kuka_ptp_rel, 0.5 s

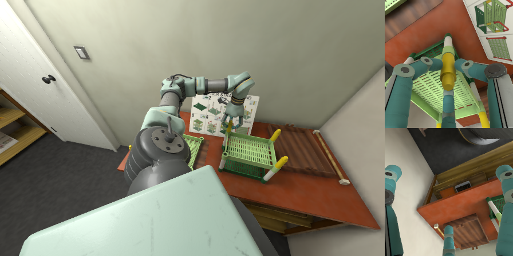R joints 92 35 -78 116 -127 126 127, 431 -139 321, 0 0 -100, 0 100 0, 142, tips 0 -82 147, 71 41 147, -71 41 147. L joints 60 71 -57 102 -138 117 41, 435 458 212, 0 0 -100, 60 80 0, 22, tips 0 18 145, 16 -10 145, -16 -10 145. Torso joints 441. Base. Head 67 46. Camera 57 77 698, 27 65 -72, 92 -38 0

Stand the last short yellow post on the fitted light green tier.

R: PTP_REL {A1 -0.01, A2 0.03, A3 0.08, A4 0.31, A5 -0.01, A6 0.06, A7 0.24}
L: PTP_REL {A1 7.20, A2 5.79, A3 0.08, A4 5.48, A5 1.22, A6 8.92, A7 -4.14}
L: GRIP(39.2)
L: SET_thumb({thumb_x 0.0, thumb_y 6.6, thumb_z 1.3})
L: SET_index({index_x 7.0, index_y -3.9, index_z 1.1})
L: SET_middle({middle_x -8.0, middle_y -4.3, middle_z 1.0})
